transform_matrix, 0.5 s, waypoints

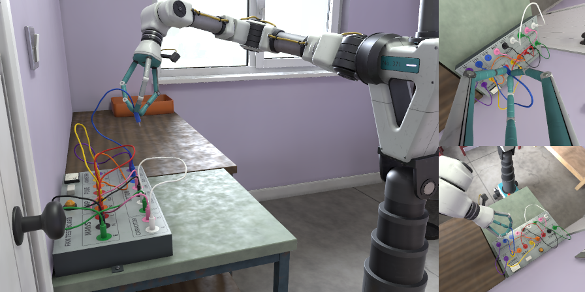R 649 -347 268, 33 43 -84, 76 40 50, 9, tips 0 -20 200, 6 0 196, -7 0 196. Base. Camera 767 720 474, -31 -91 -29, -95 32 -1
matrix: -0.555 0.764 0.328 0.649 0.808 0.404 0.428 -0.347 0.195 0.503 -0.842 0.268; gripper: 0.009; thumb: 0.000 -0.020 0.200; index: 0.006 0.000 0.196; middle: -0.007 0.000 0.196
base: 0.000 0.000 0.000

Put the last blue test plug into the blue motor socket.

matrix: -0.704 0.536 0.467 0.661 0.709 0.496 0.501 -0.351 0.037 0.684 -0.729 0.130; gripper: 0.012; index: -0.009 -0.002 0.191; middle: 0.009 -0.001 0.191
